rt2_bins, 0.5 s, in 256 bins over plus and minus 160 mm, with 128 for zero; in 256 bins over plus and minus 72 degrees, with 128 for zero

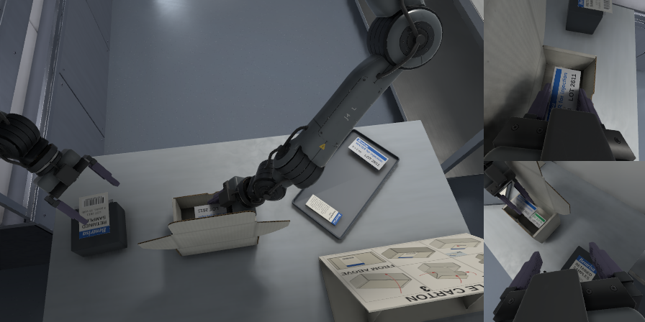R 460 -143 1063, 27 58 -77, 91 -41 0, 94. L 429 114 965, 16 -59 -79, -96 -27 0, 51. Base. Camera 691 207 1792, -45 -5 -89, -12 99 0

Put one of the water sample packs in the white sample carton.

0 128 128 128 128 128 128 0 129 128 78 128 128 128 132 128 128 128
